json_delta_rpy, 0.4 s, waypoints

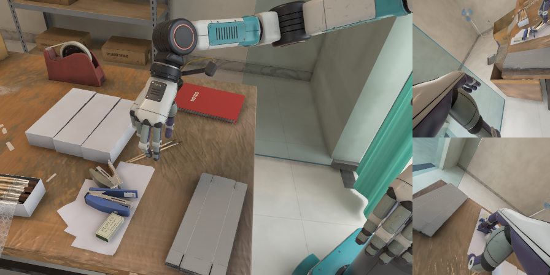R 528 -442 94, -1 1 -100, 83 56 0, 58, tips 15 11 122, 24 84 123, 6 84 123, -9 31 78, -18 32 70. L 380 -41 169, 0 0 -100, -100 0 0, 93, tips 15 10 122, 21 -103 119, 4 -105 123, -13 -106 119, -28 -101 98. Camera 770 -9 525, -50 -59 -64, -80 60 8

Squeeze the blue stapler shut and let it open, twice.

{"right": {"position": {"x": 100.9, "y": 8.0, "z": -10.3}, "rotation": {"roll": -0.4, "pitch": -0.3, "yaw": 10.7}, "grip": 0.65, "thumb": {"thumb_x": -0.1, "thumb_y": -1.4, "thumb_z": -0.1}, "index": {"index_x": 0.0, "index_y": 0.9, "index_z": 0.0}, "middle": {"middle_x": 0.0, "middle_y": 1.5, "middle_z": -0.1}, "ring": {"ring_x": 0.0, "ring_y": 0.0, "ring_z": -0.9}, "little": {"little_x": 0.5, "little_y": 0.3, "little_z": 0.3}}, "left": {"position": {"x": 0.0, "y": 0.1, "z": -0.2}, "rotation": {"roll": 0.0, "pitch": 0.1, "yaw": 0.0}}}
